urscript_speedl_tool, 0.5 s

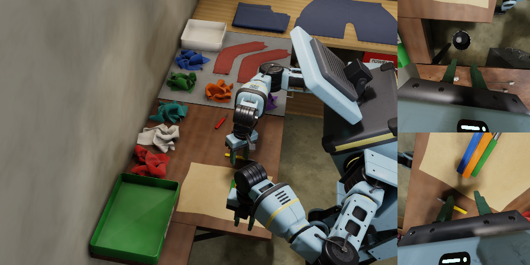R 185 1301 1318, -1 100 -1, -86 -1 -51, 47. L 170 1216 946, -1 100 0, 93 0 -36, 32. Base. Camera 1387, 2 67 75, 100 -3 0

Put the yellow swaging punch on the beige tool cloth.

speedl(in_tool([-0.061, -0.045, 0.017, 0.00, 0.00, -0.65]), a=5) # right
rq_move(166) # right
speedl(in_tool([0.000, 0.000, 0.000, 0.00, 0.00, 0.00]), a=5) # left
rq_move(181) # left
set_base([0.000, 0.000, 0.000])
